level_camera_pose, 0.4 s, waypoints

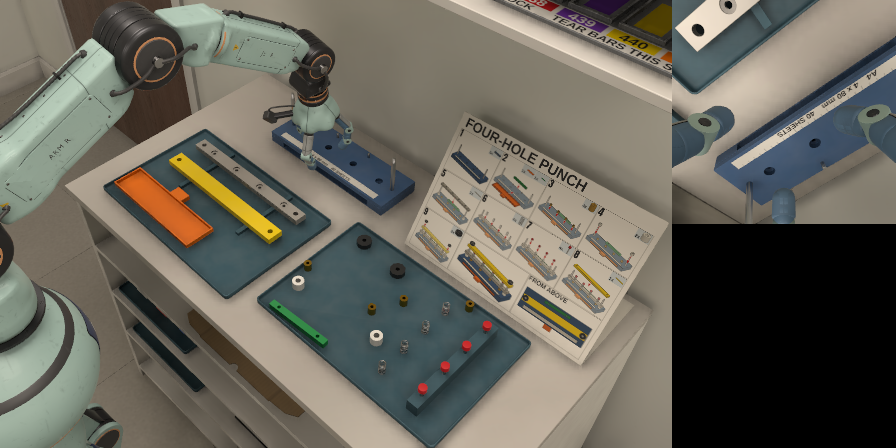R -36 983 1149, 6 99 15, 34 -16 93, 75, tips 0 -46 147, 40 23 147, -40 23 147. Base. Camera 1125, 0 73 69, 100 0 0
R491746537506599515534484593075t500500500i500500500m500500500 B500500500

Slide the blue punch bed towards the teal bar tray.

R500756559517597516569477568076
